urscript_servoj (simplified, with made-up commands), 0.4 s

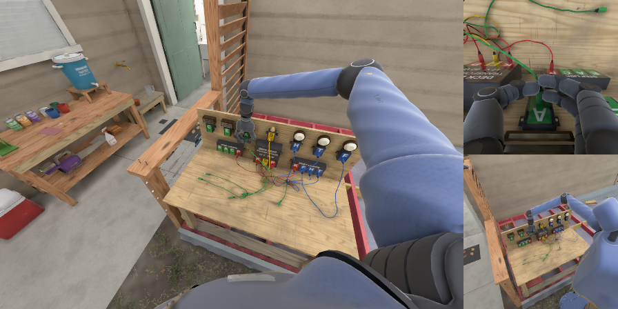R joints 94 35 -111 85 -71 1 83, 878 -269 230, 6 -2 -100, 56 83 1, 0, tips 0 -13 158, 15 4 159, -15 13 160. Torso joints 915. Camera 138 -24 911, 68 -15 -72, -21 -98 0
servoj([1.6425, 0.6154, -1.9342, 1.4765, -1.2344, 0.0190, 1.4563])
rq_move(255)
set_thumb([0.000, -0.013, 0.158])
set_index([0.015, 0.004, 0.159])
set_middle([-0.015, 0.013, 0.160])
set_torso([0.915])

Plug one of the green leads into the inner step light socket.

servoj([1.6439, 0.6166, -1.9335, 1.4754, -1.2361, 0.0223, 1.4537])
rq_move(225)
set_thumb([0.000, -0.024, 0.160])
set_index([0.015, 0.022, 0.160])
set_middle([-0.015, 0.022, 0.160])
